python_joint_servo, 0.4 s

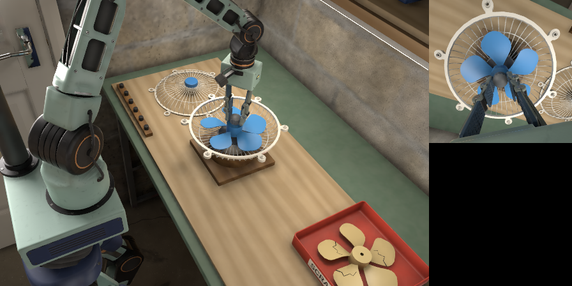R joints -35 29 -30 104 18 51 141, 498 100 174, 0 0 -100, -58 81 0, 31. Torso joints 393. Base. Camera 6 -619 913, 36 61 -70, 88 -47 5
arm.servo_j([-0.619, 0.509, -0.522, 1.823, 0.320, 0.891, 2.467])
arm.gripper.move(0.031)
torso.move(0.393)
base.move(0.000, 0.000, 0.000)

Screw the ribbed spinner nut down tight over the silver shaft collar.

arm.servo_j([-0.693, 0.532, -0.621, 1.828, 0.390, 0.901, 2.850])
arm.gripper.move(0.000)
